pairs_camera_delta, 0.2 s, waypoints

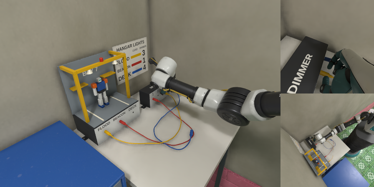R 138 1 918, -21 77 60, 74 -28 61, 10, tips 17 30 107, 18 65 107, 6 44 69, -10 41 61, -21 39 55. Base. Camera 497, -7 -87 -48

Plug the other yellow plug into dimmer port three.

position x=+13 y=-12 z=-35 rotation rx=+0.2 ry=+0.2 rz=+1.7 grip=-1 thumb thumb_x=+0 thumb_y=+1 thumb_z=+0 index index_x=+0 index_y=+2 index_z=+1 middle middle_x=+0 middle_y=-1 middle_z=+5 ring ring_x=+0 ring_y=+0 ring_z=+2 little little_x=+0 little_y=+1 little_z=+3 | base forward=+0 left=+0 turn_left=+0.0
